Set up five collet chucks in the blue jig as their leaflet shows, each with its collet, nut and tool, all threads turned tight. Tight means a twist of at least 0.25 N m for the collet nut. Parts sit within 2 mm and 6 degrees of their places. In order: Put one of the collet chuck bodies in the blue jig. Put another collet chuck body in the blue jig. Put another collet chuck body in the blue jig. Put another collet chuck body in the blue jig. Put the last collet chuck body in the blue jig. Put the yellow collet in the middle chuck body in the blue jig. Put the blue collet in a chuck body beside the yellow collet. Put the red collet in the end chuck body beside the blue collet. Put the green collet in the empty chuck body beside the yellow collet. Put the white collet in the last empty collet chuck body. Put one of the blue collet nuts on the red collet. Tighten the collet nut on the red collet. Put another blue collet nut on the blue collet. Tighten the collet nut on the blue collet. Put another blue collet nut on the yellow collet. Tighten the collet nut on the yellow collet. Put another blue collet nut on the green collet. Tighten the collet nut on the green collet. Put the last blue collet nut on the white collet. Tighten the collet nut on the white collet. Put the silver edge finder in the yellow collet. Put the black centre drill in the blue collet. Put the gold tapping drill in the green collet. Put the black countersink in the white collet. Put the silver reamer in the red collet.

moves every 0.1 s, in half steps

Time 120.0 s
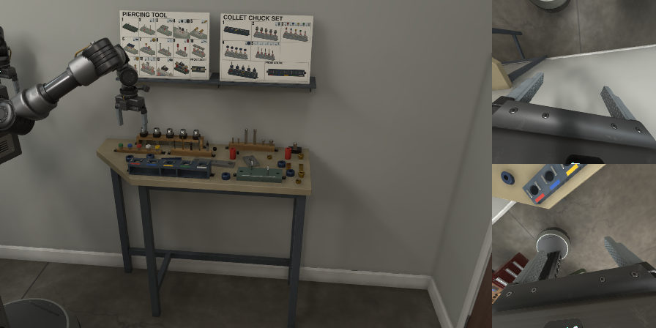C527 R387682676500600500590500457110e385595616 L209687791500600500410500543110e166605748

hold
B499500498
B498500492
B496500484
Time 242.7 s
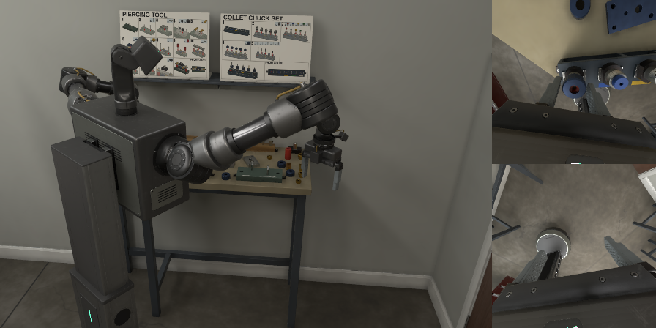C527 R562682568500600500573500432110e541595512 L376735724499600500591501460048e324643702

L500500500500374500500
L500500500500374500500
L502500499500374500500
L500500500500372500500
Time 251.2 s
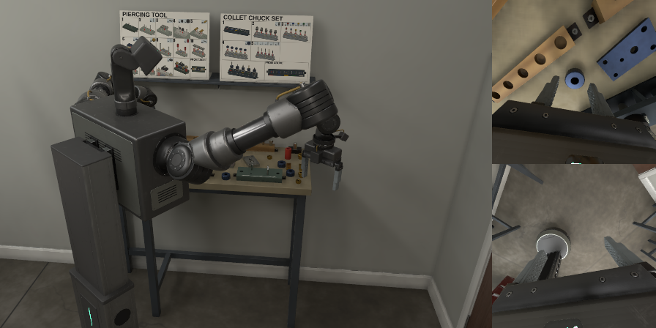C527 R562682568500600500573500432110e541595512 L384750756500600499560500420055e353651712

hold
L502510499
L501520497502500499500
L499528496
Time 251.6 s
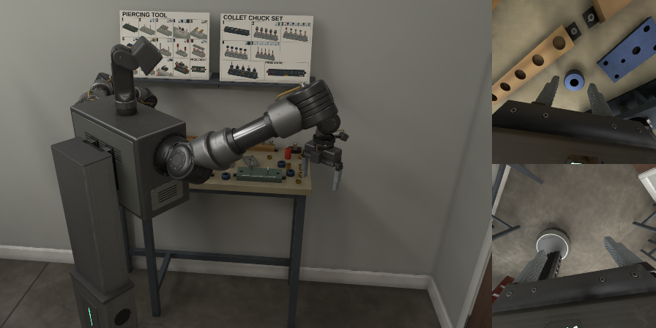C527 R562682568500600500573500432110e541595512 L384752756500600500560500420055e354652712

L501528497
L500526500
L500522500
hold
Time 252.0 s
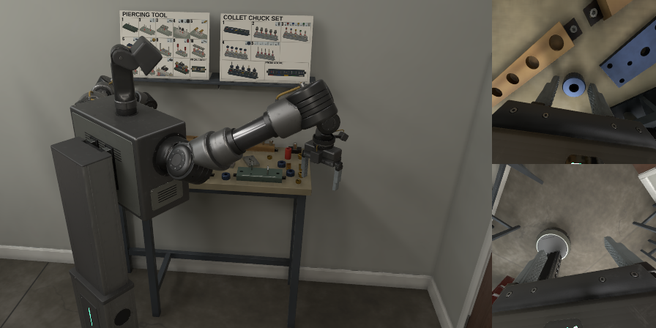C527 R562682568500600500573500432110e541595512 L384757755500600500560500420055e355655712

L500504500
hold
L499500498500500500460
L499500498500500500460
L500500500500500500460
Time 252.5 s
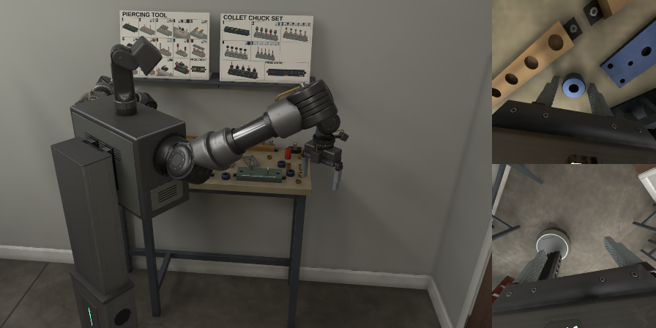C527 R562682568500600500573500432110e541595512 L384757755500600500560500420047e355655712

hold
L500500500500500500460
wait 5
L500480500
L500458500504500499500
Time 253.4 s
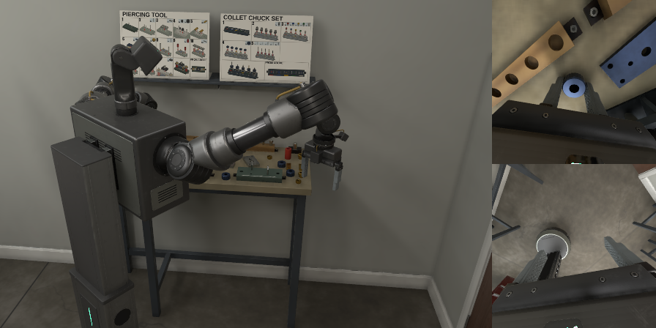C527 R562682568500600500573500432110e541595512 L384757755500600500560500420040e354655712

L500436507529500497500
L501426512554500495500e388468476
L503428505555484489500
L506442494538466484500
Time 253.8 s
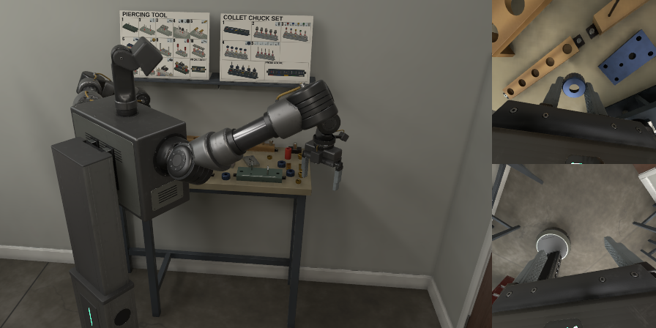C527 R562682568500600500573500432110e541595512 L384744757502596527563520425040e337649708

L508462487515446480500
L508476483499432477500
L510482476491418472500
L509482470487406470500
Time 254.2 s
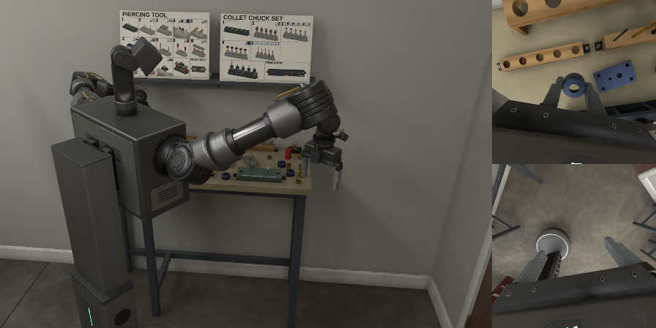C527 R562682568500600500573500432110e541595512 L386738754503594533591511460040e333648706

Re501500502 L509480463486396468500e507490503
L508478461483390468500e509486503
L510476462484388470500e508488504
L510478462484388472500e507496503
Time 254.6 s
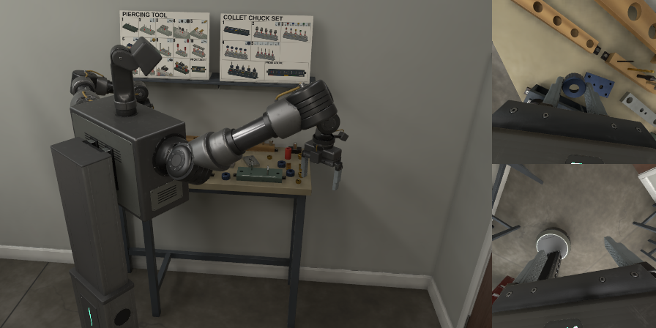C527 R561682568500600500573500432110e541595512 L388733746503597526595489530040e334646707

L513478462485386474500e505498504
Re499498498 L510478462484386477500e509494503
Re499500498 L510478462486384478500e512478504
L510478462486386483500e512468504
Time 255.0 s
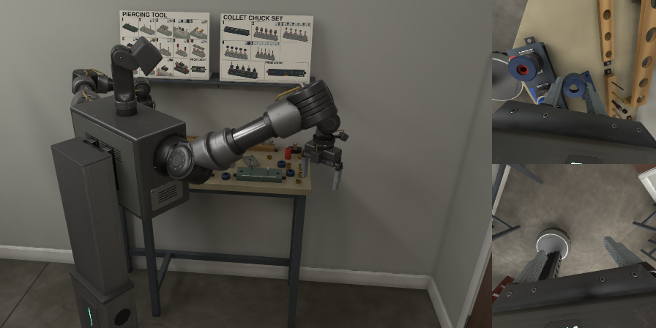C527 R562682568500600500573500432110e541595512 L390729739502598518545483588040e335645707

L510480462487384484500e512470504
L511484459486384486500e511472502
L511490459485384488500e514478503
L511492459486386490500e516476502
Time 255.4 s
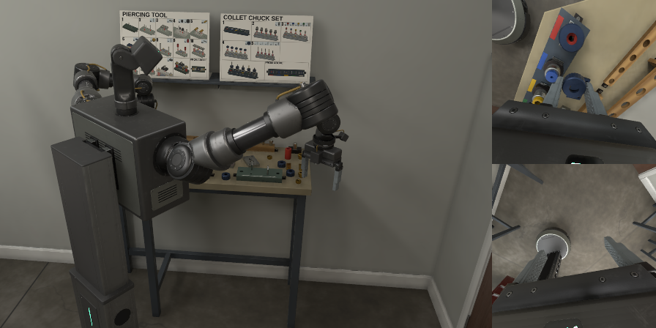C527 R562682568500600500573500432110e541595512 L392726731501600510468491594040e337639708

L510492462488398493500e511484502
L509494467489414495500e508492502
L507496474493432497500
L504500481494444499500
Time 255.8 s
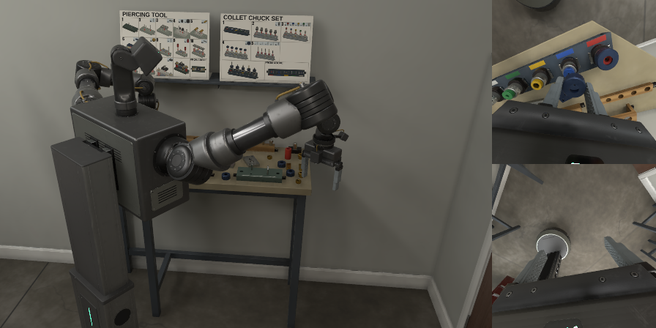C527 R562682568500600500573500432110e541595512 L394725725500600503420498560040e339637708

L504502485494454499500
L504504488494458499500
L503512491497472499500
L502520492
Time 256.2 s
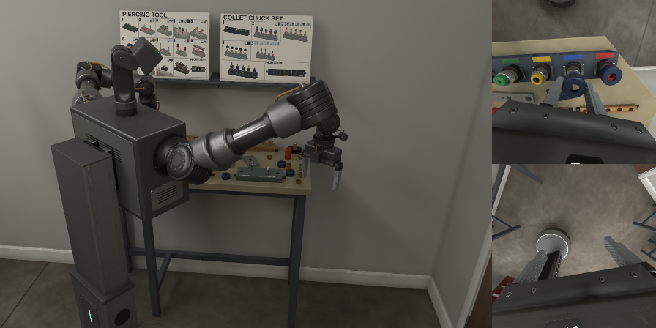C527 R562682568500600500573500432110e541595512 L395726722500600500406500535040e339638708

L501518494500498500500
hold
L500502500
hold
hold
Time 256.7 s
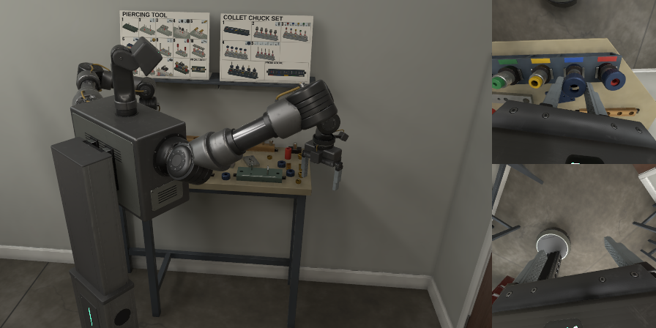C527 R562682568500600500573500432110e541595512 L395729722500600500406500534040e340640709

L499506503500498500500
L501516504
L501518504
L498516501
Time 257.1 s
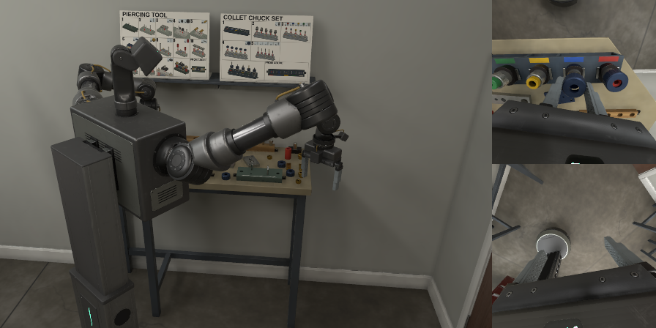C527 R562682568500600500573500432110e541595512 L395731722500600500406500534040e341641709

L500512500
L499510498
hold
hold
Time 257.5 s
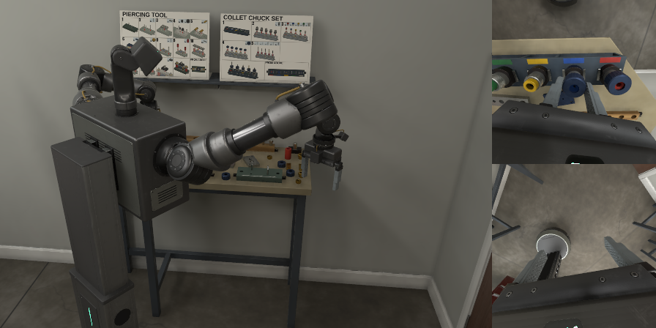C527 R562682568500600500573500432110e541595512 L395733722500600500406500534040e341642709

hold
hold
L500502500500548500500e503492501
L502502499500594500500
L502502499500624500500
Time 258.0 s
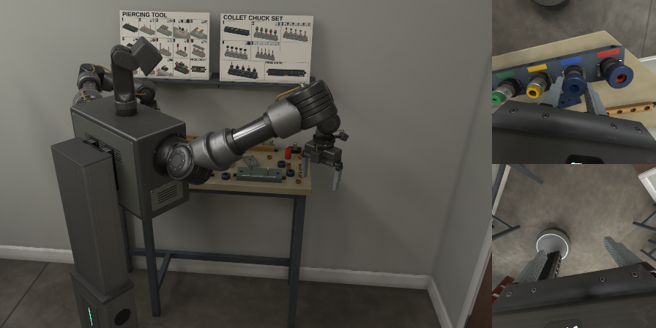C527 R562682568500600500573500432110e541595512 L395733722500600500419500559040e341641709

L502502499500626500500
L502502499501628502500e508490502
L501502497501628502500
L501502497501628502500
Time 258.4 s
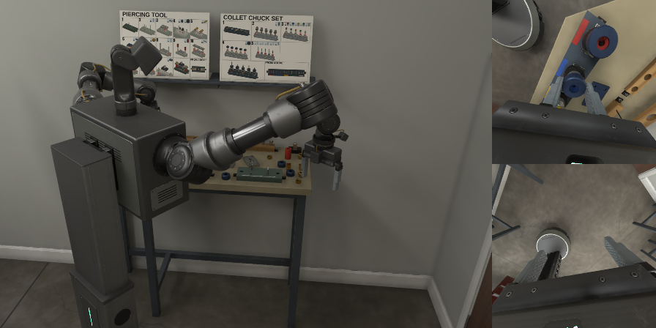C527 R562682568500600500573500432110e541595512 L396733722500600500491500600040e342639709

L499502498500628500500e504492499
L499502498500628500500
L498502497500628500500
L498502497500628500500e507490500
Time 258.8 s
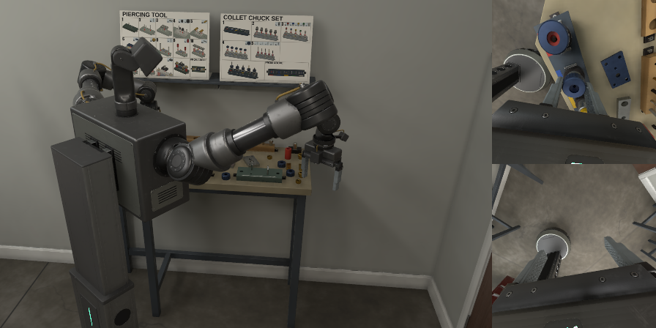C527 R562682568500600500573500432110e541595512 L395733722500600500570500571040e342638709

L498502497500626500500
L496502498500628500500e497500499
L496502498500628500500
L496502498500628500500
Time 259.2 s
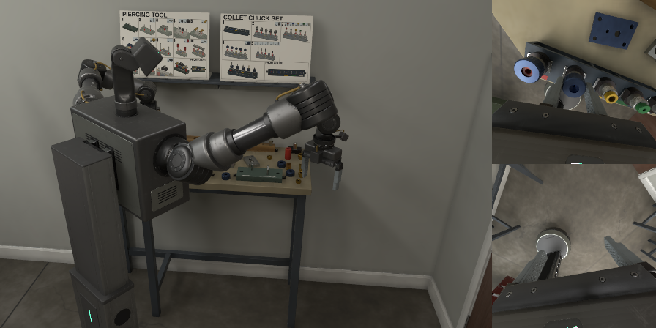C527 R562682568500600500573500432110e541595512 L395733722500600500600500494040e342637709

L497502499500628500500
L497502499500628500500
L496502501500628500500
L496502501500626500500e497506499
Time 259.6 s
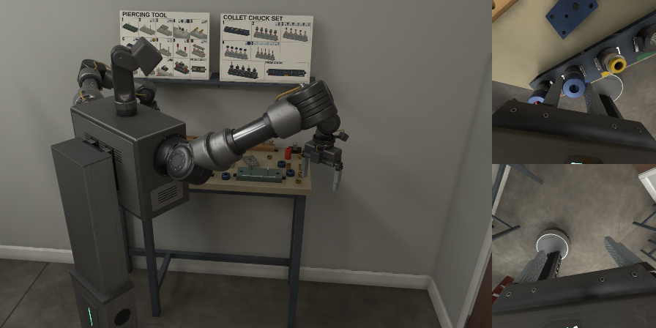C527 R562682568500600500573500432110e541595512 L395733722500600500560500420040e342637709

L497502502500626500500
L497502502500626500500
L497502502500628500500
L498502501500628500500
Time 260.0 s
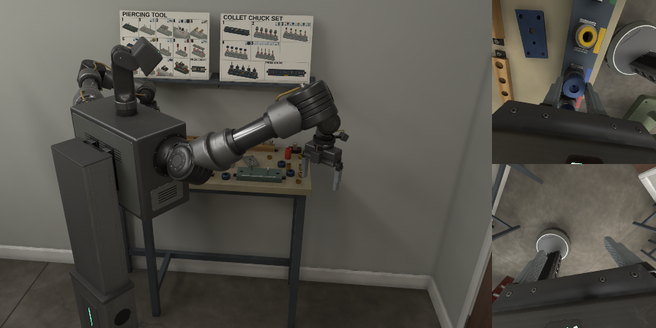C527 R562682568500600500573500432110e541595512 L395734722500600500491500400040e342637709

L498502501500628500500
L499502503500626500500
L499502503500620500510
L500502500500580500507
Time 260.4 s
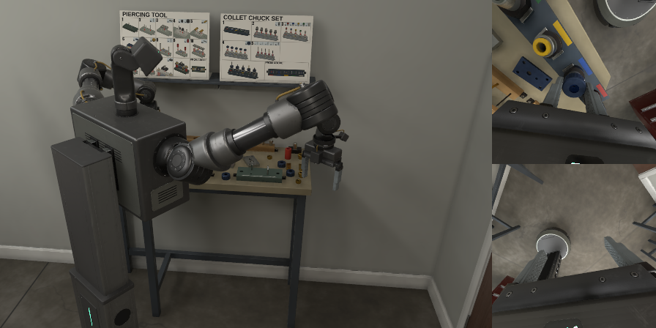C527 R562682568500600500573500432110e541595512 L395734722500600500413500450046e342636709

L501502497500530500500
L501500497500462500500
L502500499500410500500
L502500499500378500500
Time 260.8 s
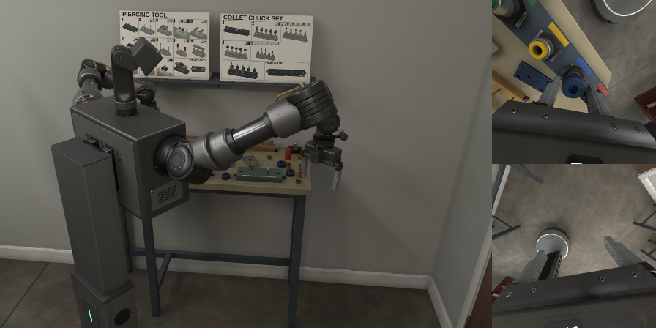C527 R562682568500600500573500432110e541595512 L395734722500600500420500440050e342637709

L500500500500372500500
L500500500500372500500
L500500500500372500500e500502500
L500500500500374500500
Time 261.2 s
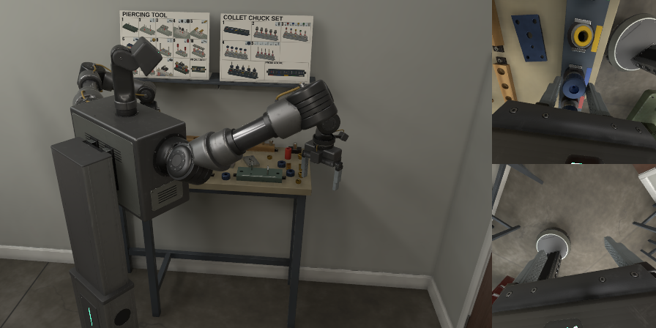C527 R562682568500600500573500432110e541595512 L395734722500600500493500400047e342639709

L500498500500374500500
L500498500500374500500
L500500500500372500500
L500500500500372500500e500504500
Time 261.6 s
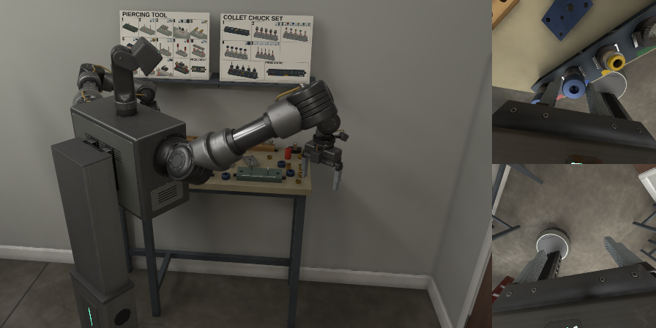C527 R562682568500600500573500432110e541595512 L395734722500600500570500429047e341641709

L500500500500372500500
L500500500500374500500
L499502498501374502500
L500500500501372502500
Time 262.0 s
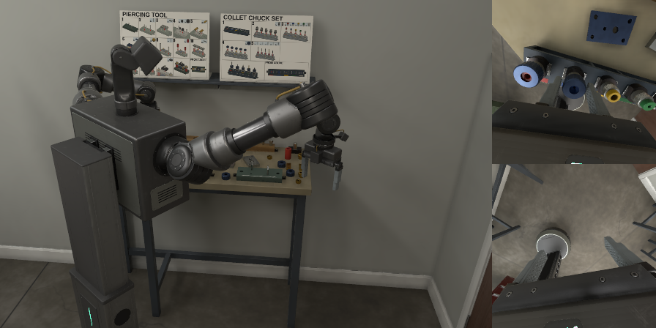C527 R562682568500600500573500432110e541595512 L395734722500600500600500507047e341643709

L500500500500372500500e502502499
L500500500500374500500
L500498500500374500500
L500498500500372500500
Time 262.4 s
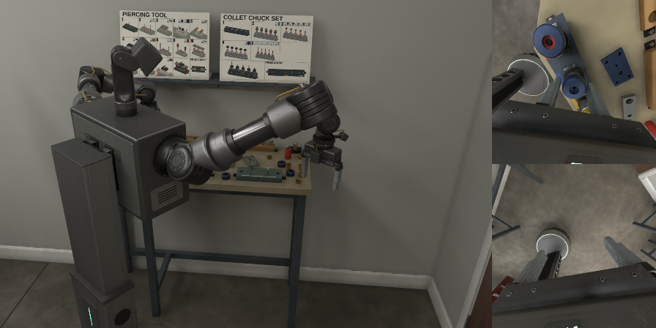C527 R562682568500600500573500432110e541595512 L395734722500600500560500580047e341643709

L500500500500372500500e496504501
L500500500500372500500e503488501
L500500500500380500460
L500500500500418500460
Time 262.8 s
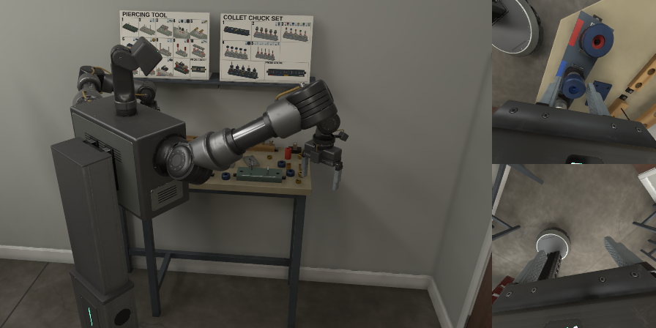C527 R562682568500600500573500432110e541595512 L395734722500600500480500598044e341643709

L499502498500472500460
L499502498500538500490
L499502498500590500490
L498502501500622500490e500490500
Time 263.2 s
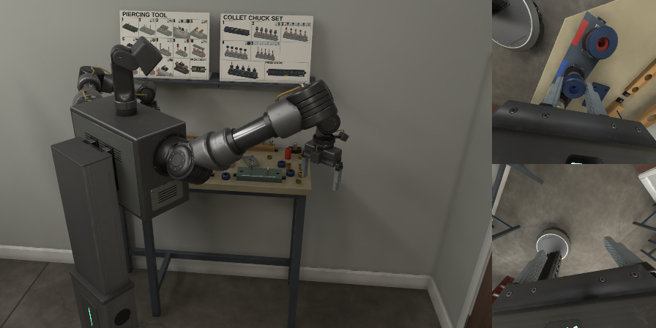C527 R562682568500600500573500432110e541595512 L395734722500600500491500600040e340643709

L498502501500630500500
L500502500500630500500
L500502500500630500500
L500502500500628500500e503492501
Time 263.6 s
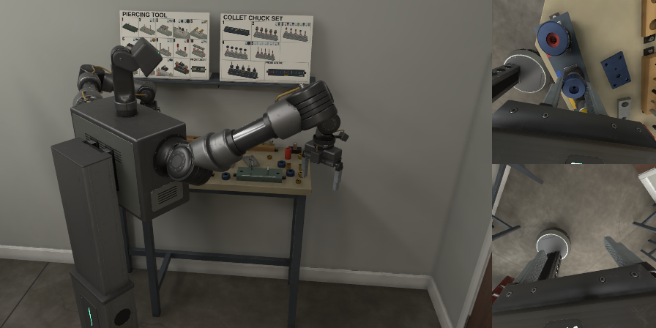C527 R562682568500600500573500432110e541595512 L395734722500600500570500571040e341642709

L499502498500626500500
L499502498500628500500
L497502499500626500500e500490500
L497502499500628500500
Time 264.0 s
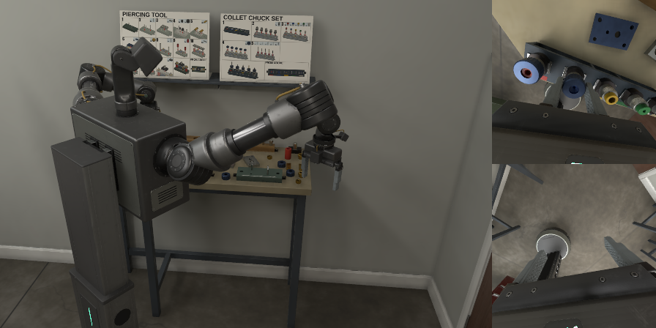C527 R562682568500600500573500432110e541595512 L395734722500600500600500505040e341640709

L497502499500628500500
L499502498500628500500e507490500
L499502498500628500500
L497502499500628500500
